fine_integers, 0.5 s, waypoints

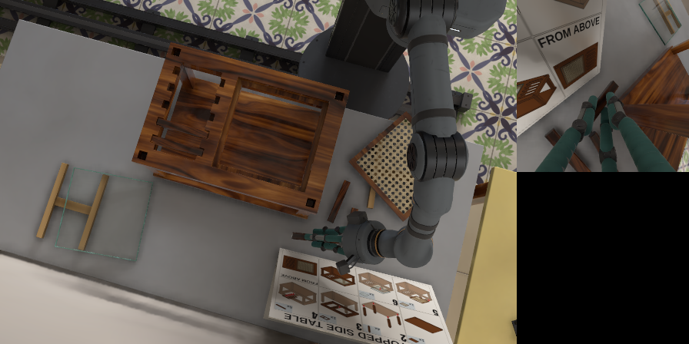R 675 -46 77, 10 -61 -79, 12 -78 62, 21. Base. Camera 735 -178 1350, -15 -4 -99, -27 96 0
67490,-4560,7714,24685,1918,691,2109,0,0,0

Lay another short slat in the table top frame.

67187,-4950,23355,24667,1924,687,41,0,8,1
